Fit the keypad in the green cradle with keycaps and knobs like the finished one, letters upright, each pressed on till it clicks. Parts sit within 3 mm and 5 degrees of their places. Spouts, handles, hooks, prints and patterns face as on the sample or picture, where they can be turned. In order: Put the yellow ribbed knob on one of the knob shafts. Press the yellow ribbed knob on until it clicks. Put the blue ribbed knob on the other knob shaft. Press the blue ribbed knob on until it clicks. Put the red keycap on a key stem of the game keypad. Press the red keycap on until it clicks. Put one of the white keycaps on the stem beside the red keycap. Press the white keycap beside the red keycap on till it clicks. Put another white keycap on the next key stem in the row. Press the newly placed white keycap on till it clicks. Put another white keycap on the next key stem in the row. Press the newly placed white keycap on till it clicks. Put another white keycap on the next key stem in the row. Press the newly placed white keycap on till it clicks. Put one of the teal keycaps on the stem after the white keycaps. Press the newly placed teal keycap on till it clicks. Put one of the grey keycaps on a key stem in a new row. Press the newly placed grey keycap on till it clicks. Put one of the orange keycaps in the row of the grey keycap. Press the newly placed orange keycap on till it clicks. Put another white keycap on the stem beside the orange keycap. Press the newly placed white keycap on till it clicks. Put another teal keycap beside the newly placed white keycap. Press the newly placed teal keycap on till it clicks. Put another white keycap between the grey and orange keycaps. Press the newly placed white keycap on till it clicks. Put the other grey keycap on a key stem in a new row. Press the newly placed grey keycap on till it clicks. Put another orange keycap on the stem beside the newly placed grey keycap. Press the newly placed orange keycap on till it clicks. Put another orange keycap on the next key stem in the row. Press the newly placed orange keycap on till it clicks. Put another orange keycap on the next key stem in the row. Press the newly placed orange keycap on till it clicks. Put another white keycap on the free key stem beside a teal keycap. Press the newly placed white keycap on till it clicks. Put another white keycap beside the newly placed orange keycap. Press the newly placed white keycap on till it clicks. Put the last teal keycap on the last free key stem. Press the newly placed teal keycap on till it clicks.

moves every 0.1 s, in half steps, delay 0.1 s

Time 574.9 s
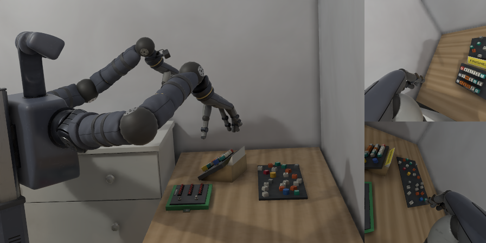C512 R518597680500600500576500565096t515488623i521606624m504606625r487607622l472604602e466570594 L482584797500600500424500435096t515512623i521394624m504394625r487393622l472396602e398576805

hold
R500496500 L500496500
R500488500e500488500 L500488500e500488500
R500476500e498472500 L500476500e500474500
R498462500e502468500 L498464500e500466500
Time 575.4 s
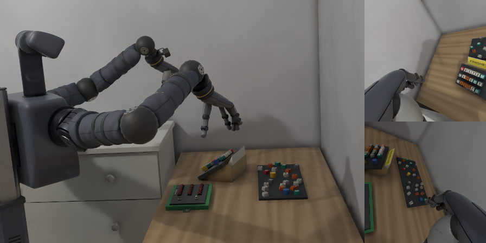C512 R519595680500600500576500565096t515488623i521606624m504606625r487607622l472604602e466569594 L483582797500600500424500435096t515512623i521394624m504394625r487393622l472396602e398575805

R498454500e504466502 L498454500e500458500
R500448500e506462502 L500448500e502452498
R500450500e504460502 L500450500e500454498
R500458500e500458500 L500458500e500458500
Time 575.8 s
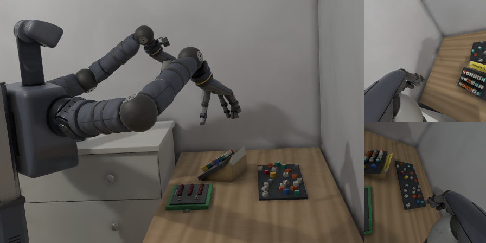C512 R518583680500600500576500566096t515488623i521606624m504606625r487607622l472604602e467559595 L483570797500600500424500435096t515512623i521394624m504394625r487393622l472396602e398563804

R500464500e498456500 L498462500e500460502
R500458500e500458500 L498458500e500458500
R500458500e500460500 L500458502e500460500
R500460500e500460500 L500460500e500460500
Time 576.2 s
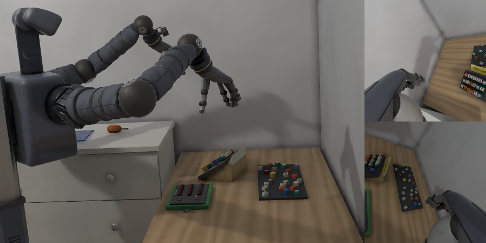C512 R518574680500600500576500565096t515488623i521606624m504606625r487607622l472604602e467550595 L482561797500600500424500435096t515512623i521394624m504394625r487393622l472396602e398554804

R500460500e500458500 L500460500e500460500
R498458502e500458500 L500460500e500458500
R498460502e500458500 L498460500e500460500
R500460500e500458500 L498460500e500460500
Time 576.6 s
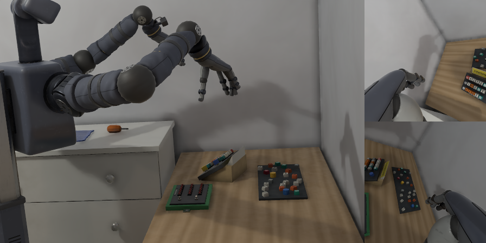C512 R518566680500600500576500565096t515488623i521606624m504606625r487607622l472604602e467541595 L482553797500600500424500435096t515512623i521394624m504394625r487393622l472396602e398545804

R500458500e500460500 L500458500e500460500
R500460500e500460500 L500460500e500460500
R500464500e498460498 L500462500e500462500
R500470500e494456498 L500468500e498466502
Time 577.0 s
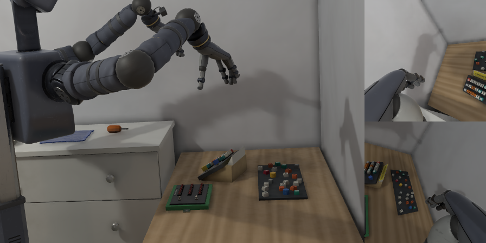C512 R518557680500600500576500565096t515488623i521606624m504606625r487607622l472604602e467532595 L482544797500600500424500435096t515512623i521394624m504394625r487393622l472396602e398536804

R498478500e494462496 L500480500e498474504
Re498484498 L498492502
hold
hold
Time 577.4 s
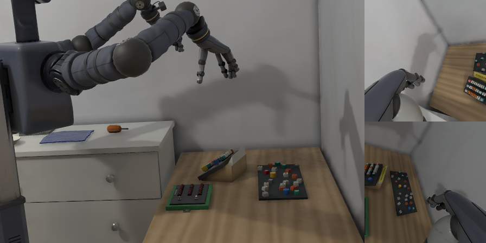C512 R518555680500600500576500565096t515488623i521606624m504606625r487607622l472604602e466528594 L482542797500600500424500435096t515512623i521394624m504394625r487393622l472396602e397533805

R502498500 L502496500
hold
hold
B501500496
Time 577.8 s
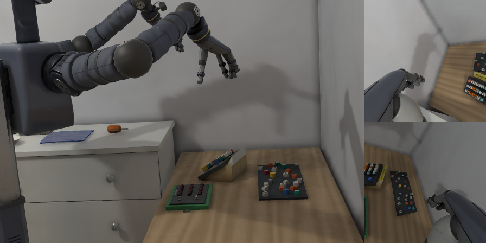C512 R518554680500600500576500565096t515488623i521606624m504606625r487607622l472604602e466528594 L483541797500600500424500435096t515512623i521394624m504394625r487393622l472396602e398533805

B502500489
B503500480
L502500498 B504500471
R500500496 L502500496 B505500463
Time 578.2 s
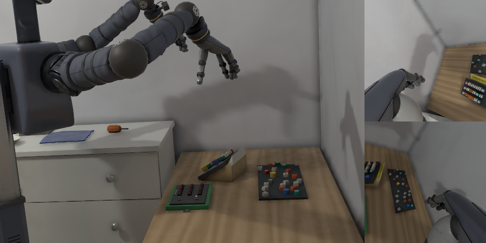C512 R519554673500600500579500561096t515488623i521606624m504606625r487607622l472604602e462528590 L489541792500600500421500439096t515512623i521394624m504394625r487393622l472396602e405533804

B506500457
B507500451
L500500498 B508500444
R500500498 B508499437
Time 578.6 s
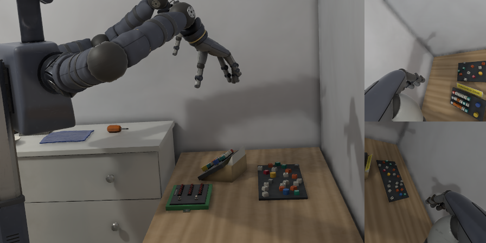C512 R517554652500600500587500549096t515488623i521606624m504606625r487607622l472604602e448527579 L505541774500600500413500451096t515512623i521394624m504394625r487393622l472396602e423533798

B509499432
B510499429
B511499426
L500498500 B511499422
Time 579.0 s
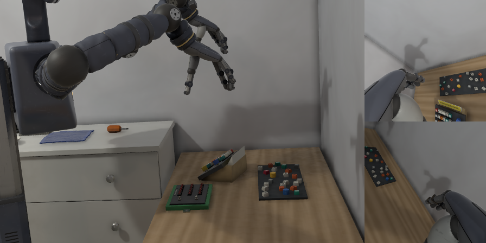C512 R509555623500600500596500529096t515488623i521606624m504606625r487607622l472604602e425527566 L524541744500600500404500471096t515512623i521394624m504394625r487393622l472396602e449533786

B512499420
R498498500 B512499418
B512499417
B511499418
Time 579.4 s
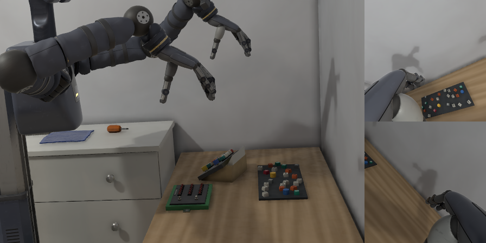C512 R495554596500600500600500508096t515488623i521606624m504606625r487607622l472604602e405527559 L536541712500600500400500492096t515512623i521394624m504394625r487393622l472396602e469533771

B511499419
B511499421
B511499423
B511499427
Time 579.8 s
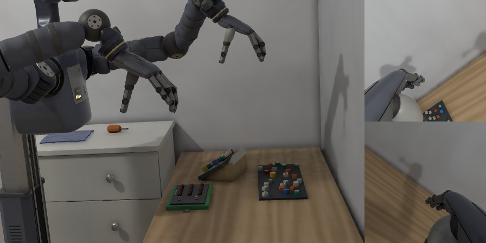C512 R469554568500600500598500480096t515488623i521606624m504606625r487607622l472604602e369527557 L540541668500600500402500520096t515512623i521394624m504394625r487393622l472396602e493533739

B510499431
B509499436
B508499441
B507499448
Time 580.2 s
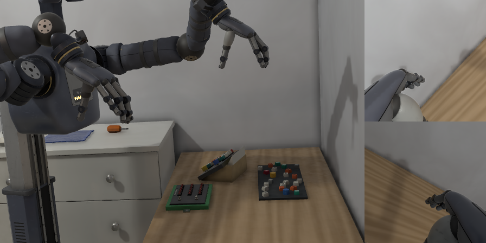C512 R446554552500600500592500461096t515488623i521606624m504606625r487607622l472604602e346527562 L535541636500600500408500539096t515512623i521394624m504394625r487393622l472396602e504533716

L500500504 B506499454
R502500502 B506499461
B505499469
L502500502 B503499477
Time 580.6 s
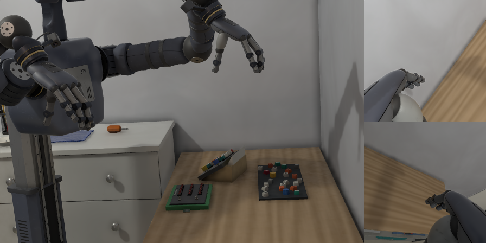C512 R431555545500600500587500450096t515488623i521606624m504606625r487607622l472604602e332527566 L529541617500600500413500550096t515512623i521394624m504394625r487393622l472396602e508533700

R502498502 B502500485
R502498504 L501498506 B501500492
hold
R502500502 L502500502
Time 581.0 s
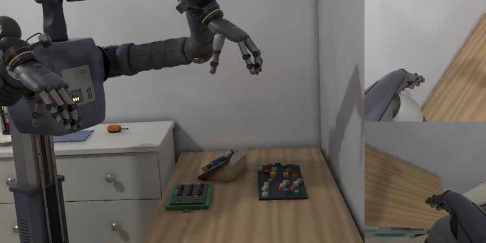C512 R427554544500600500585500448096t515488623i521606624m504606625r487607622l472604602e330528567 L528541614500600500415500552096t515512623i521394624m504394625r487393622l472396602e509533697

hold
hold
hold
Lm500503500
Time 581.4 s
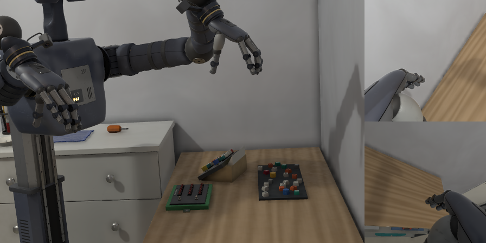C512 R427554544500600500585500448096t515488623i521606624m504606625r487607622l472604602e330528567 L528541614500600500415500552096t515512623i521394624m504394625r487393622l472396602e509533697

Li498500500m500520498r500513502l500503502
Li496500500m500547483r501546492l502524507
Li495500500m502555459r502560468l506556494
Lm502537455r502547450l507560465
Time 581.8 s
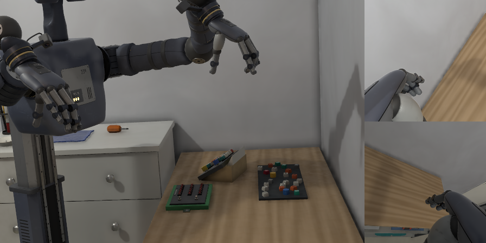C512 R427554544500600500585500448096t515488623i521606624m504606625r487607622l472604602e330528567 L528541614500600500415500552079t515512623i517394624m504443606r488441611l474427609e509533697

Li498500500m502513469r502519457l504535454
Lr501504477l501507468
Ll500499487
Lt500499500i500502500r500500497l501499495
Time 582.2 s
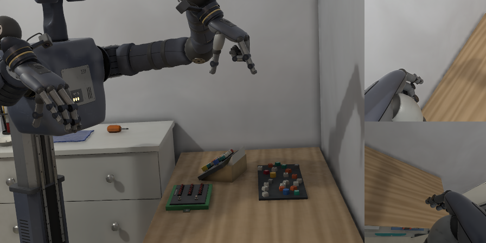C512 R427554544500600500585500448096t515488623i521606624m504606625r487607622l472604602e330528567 L528541614500600500415500552072t515512623i515395624m506456575r490460568l478461563e509533697

L505504516t500490501i500510501e508498521
L511510537t500486501i500513501e517500542
L519518564t500485501i500515501e525512566
L525524586t500487500i500514500e527524583
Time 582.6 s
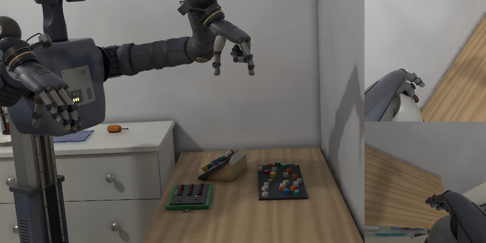C512 R427555544500600500585500448096t515488623i521606624m504606625r487607622l472604602e330528567 L530543621500600500415500552051t515498624i515409625m506456575r490460566l479461560e513534705

L530530601500498500500t500487500i500513500e526530597
Re500498500 L529530603t500487500i500512500
L528530601t500488500i500512500
L528532599t500491500i500510500
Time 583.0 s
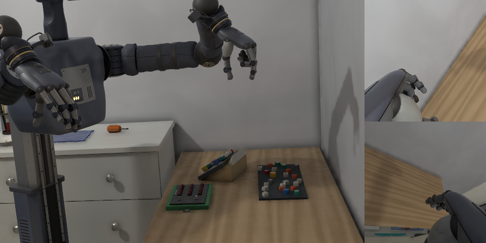C512 R427554544500600500585500448096t515488623i521606624m504606625r487607622l472604602e330528567 L537550643501600500414501551027t515483624i515426625m506456575r490460566l479461560e517542726

L528528599t500492500i500505500
L528530601502498502500t500498500i500503500e490518599
L529530603t500497500
L529530603t500497499i500505499m500500499r500500499l500500499
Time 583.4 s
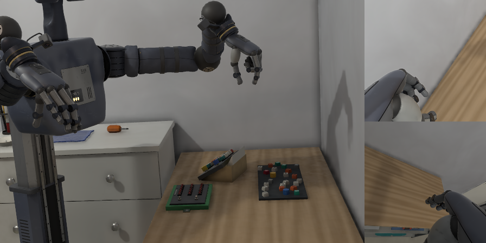C512 R427554544500600500585500448096t515488623i521606624m504606625r487607622l472604602e330527567 L543557665500600500414500550018t515476624i516432625m506456575r490460566l479461560e515547748

L530530601500498500500t500499500i499500500r500499500
L528530599t500496499i500503499
L528530601t500501500i500499500
L530530601t500500501
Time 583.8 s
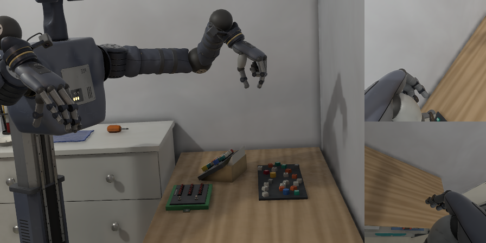C512 R427554544500600500585500448096t515488623i521606624m504606625r487607622l472604602e330527567 L549563684500600500413500550013t515473624i515434625m506456574r490459566l479461559e510549764

L530530601t500501501
L530530601500498500500
L528530601
L528530601
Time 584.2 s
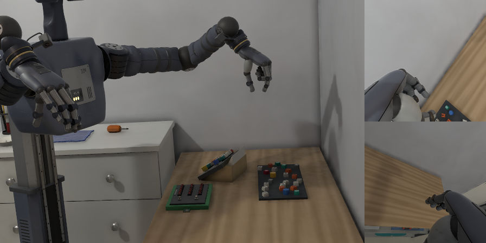C512 R427554544500600500585500448096t515488623i521606624m504606625r487607622l472604602e330527567 L555569706500600500413500549015t515474625i516433625m506456574r490459566l479461559e498549782

L530530601500498500500
L530530601
L528530601
L528530601
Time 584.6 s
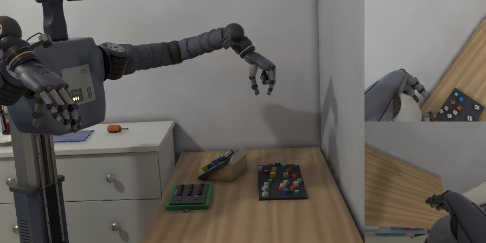C512 R427554544500600500585500448096t515488623i521606624m504606625r487607622l472604602e330527567 L562577731500600500413500549015t515474625i516433625m506456574r490459566l479461559e484542797

L530530601500498500500
L530532601
L530532601
L528530601
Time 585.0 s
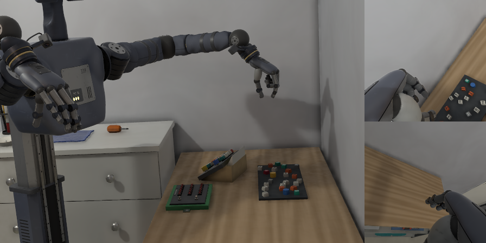C512 R427554544500600500585500448096t515488623i521606624m504606625r487607622l472604602e330527567 L569584753500600500412500548015t515474625i516433625m506456574r490459566l479461559e478537801

L528530599500498500500
L528530599
L523524582
L515518557
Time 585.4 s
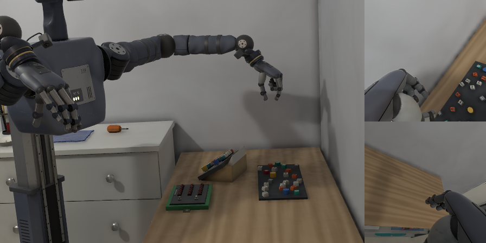C512 R427554544500600500585500448096t515488623i521606624m504606625r487607622l472604602e330527567 L575590773500600499412500547015t515474625i516433625m506456574r490459566l479461559e477537801

L509510531
L503504510
L500500500
hold
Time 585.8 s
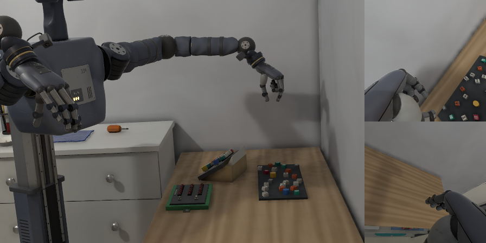C512 R427554544500600500585500448096t515488623i521606624m504606625r487607622l472604602e330527567 L576591777500600499412500547015t515474625i516433625m506456574r490459566l479461559e478538801

hold
L498512496500502500500
L497532490500506500500
L496558480502510500500
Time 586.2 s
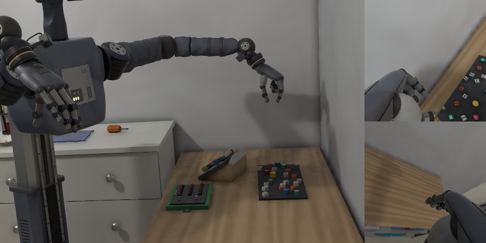C512 R427554544500600500585500448096t515488623i521606624m504606625r487607622l472604602e330527567 L576594776500600500413500549015t515474625i516433625m506456574r490459566l479461559e478538801

L494580473500514500500
L493594469500516500500
L493596469500518498500
L491596469500518500500
